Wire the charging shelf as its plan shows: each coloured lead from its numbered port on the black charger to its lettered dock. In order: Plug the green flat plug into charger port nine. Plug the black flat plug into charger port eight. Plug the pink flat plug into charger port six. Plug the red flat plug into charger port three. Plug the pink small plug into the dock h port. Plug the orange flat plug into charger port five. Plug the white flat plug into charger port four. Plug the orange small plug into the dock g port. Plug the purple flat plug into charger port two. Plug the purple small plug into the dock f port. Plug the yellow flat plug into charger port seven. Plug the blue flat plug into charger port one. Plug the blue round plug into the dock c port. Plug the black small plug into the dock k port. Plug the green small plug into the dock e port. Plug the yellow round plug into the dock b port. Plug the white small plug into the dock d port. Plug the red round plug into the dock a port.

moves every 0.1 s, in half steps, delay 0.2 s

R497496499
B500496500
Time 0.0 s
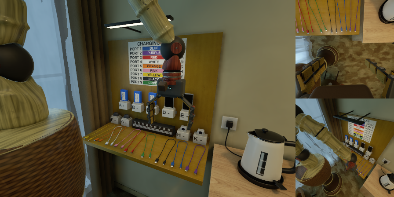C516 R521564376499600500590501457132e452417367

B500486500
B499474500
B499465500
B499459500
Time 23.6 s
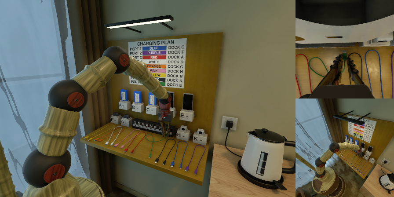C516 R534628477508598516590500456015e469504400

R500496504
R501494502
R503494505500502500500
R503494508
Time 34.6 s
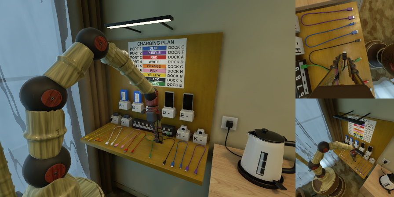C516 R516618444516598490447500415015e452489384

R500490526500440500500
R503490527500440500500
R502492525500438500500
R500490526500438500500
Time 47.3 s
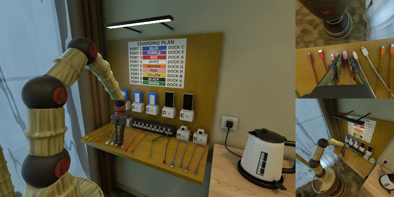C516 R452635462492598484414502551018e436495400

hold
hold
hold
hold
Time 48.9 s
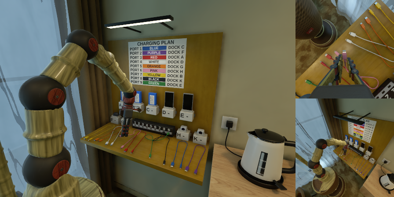C516 R463620465483598495475500597015e441489391

R535490506500560500500
R535490506500560500500
R535492504502560499500
R534490505502560499500
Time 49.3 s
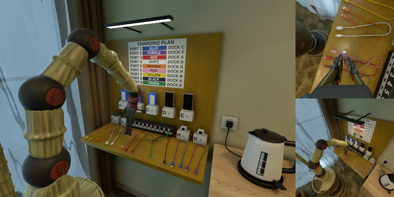C516 R471618467483598503521500598015e443489389

R534490505503560501500
R535490506501560502500
R535490506500560500500
R535490506500560500500
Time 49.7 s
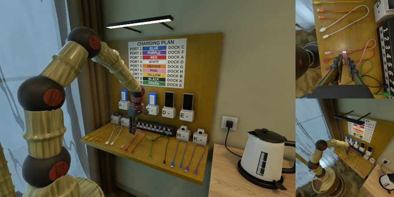C516 R477617468486598511557499582015e444488387

R534490505502560499500
R534490505502560499500
R534488505502560499500
R535490506500560500500
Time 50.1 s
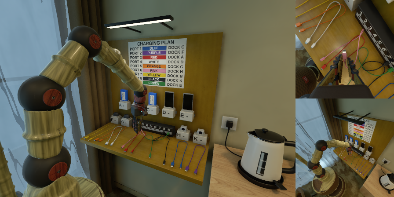C516 R485616470492598516587499549015e445488386

R536490505500560500500
R534490505502560499500
R534490505502560499500
R535490506500560500500
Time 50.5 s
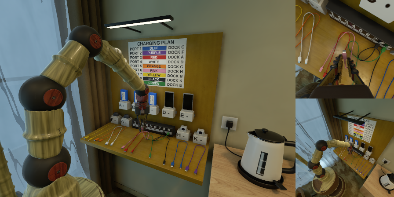C516 R493614472500598518600499505015e446487386

R540496522500556500500
R545502540502548499500
R543514556502530499500
R537524562
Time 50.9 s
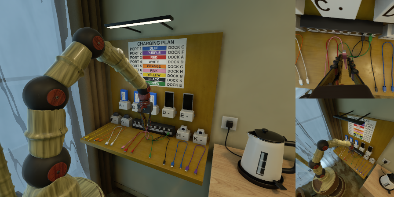C516 R501613476507598516593499463015e448489388

R527540549
R517550530
R507548512
R503534505503500501500
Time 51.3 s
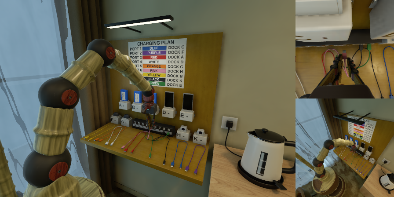C516 R508621487509598515589499455015e454496400

R500518500
R499506498
hold
hold
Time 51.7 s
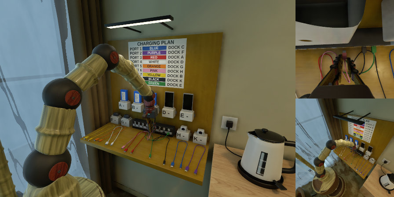C516 R509628489509598516589500455015e457500404

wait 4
R504498502498502501500
R508500505497504502500
hold
R503498501500502500500
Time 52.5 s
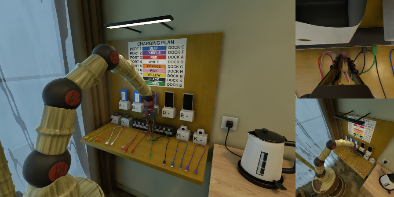C516 R509628489509598516589500454015e457501404

hold
hold
hold
hold
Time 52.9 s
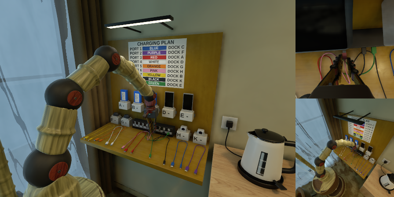C516 R510628490508599515588500453015e458502405

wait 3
R501496502498500501500
R503496505
R504498507498500501500
R504496507
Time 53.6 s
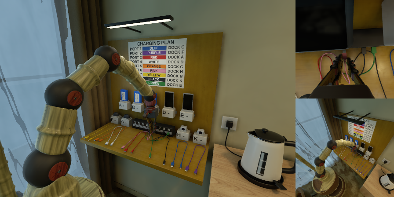C516 R510628490508599514588500453015e458502406

R503494505500498500500
R504494507500496500500
R505494508502496499500
R507494512
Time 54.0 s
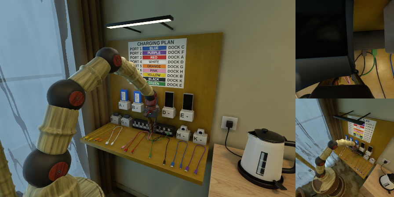C516 R511628492507599512589500454015e459504408

R509494514
R509492514
R509492514
R506492510
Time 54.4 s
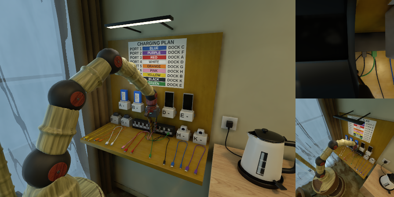C516 R511628492506599512589500455015e460505409

hold
R505494508
R501496502
R497496495
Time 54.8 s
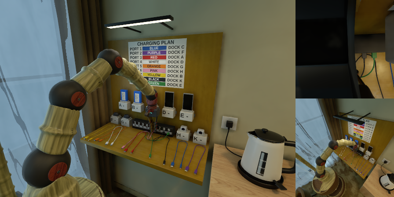C516 R512628493506599512589500455015e460505409

R497496492
hold
hold
R499494498
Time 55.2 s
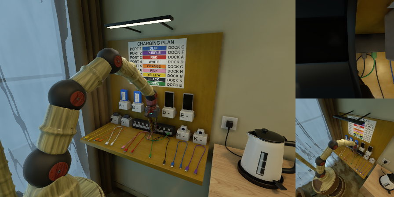C516 R512629493507599514589500455015e459504408

R501494502498500501510
R502494503500500500509
hold
hold
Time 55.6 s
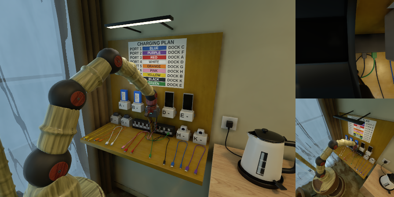C516 R512628493507599513589500455015e460504408

hold
hold
hold
R500496496
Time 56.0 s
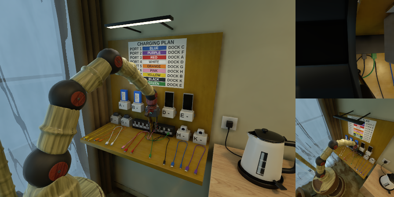C516 R512628494507599513589500455024e460504408

R498492494
R496468490
R492442484
R481434462
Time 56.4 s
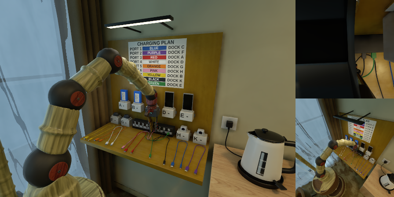C516 R512626493507599513589500455024e459503407

R468444438498502501500
R458460422498512501500
R454474420500526500503
R457488440500544500500
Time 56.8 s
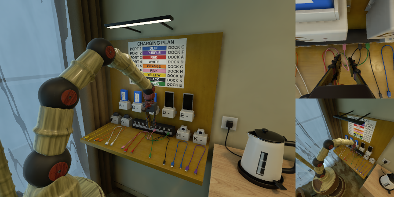C516 R507615484508599513588500453024e454495399

R465498463498556501506
R472504478498562501500
R475504480500562500506
R473500477501562502500
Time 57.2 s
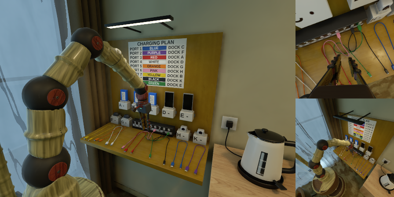C516 R498614472512599510567499426029e446489389

R471500476501562502500
R473502477500562500500
R472504478500562500504
R473502477500562500500
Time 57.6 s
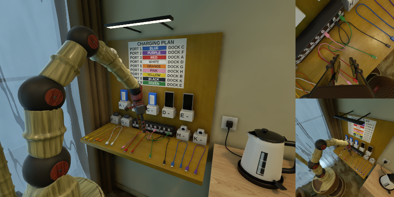C516 R492614468516599504527500404032e442487388

R473502477500562500503
R474502478500562500500
R473502477500562500500
R472502478500562500500
